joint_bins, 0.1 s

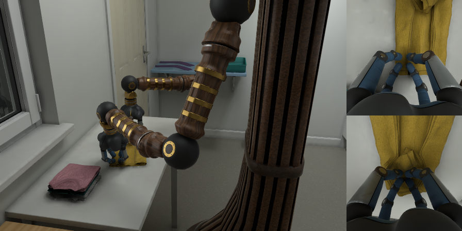R joints 65 27 -97 102 27 -98 65, 549 -177 823, 0 0 -100, 88 -47 0, 16, tips 0 -18 177, 16 0 177, 0 17 177, -17 0 178. L joints 65 28 -101 102 41 -78 100, 555 46 827, 7 -37 -93, -50 -82 29, 24, tips 0 22 179, 22 0 179, 0 -22 178, -22 0 179. Torso joints 509. Base. Camera 85 1178 1521, 17 -91 -38, -98 -18 -1

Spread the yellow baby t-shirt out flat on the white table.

128 128 128 128 128 128 128 24 128 128 128 128 128 128 128 128 128 128 128 128 127 128 129 127 128 128 127 21 128 126 128 126 128 128 128 129 128 130 128 128 128 128 128 128
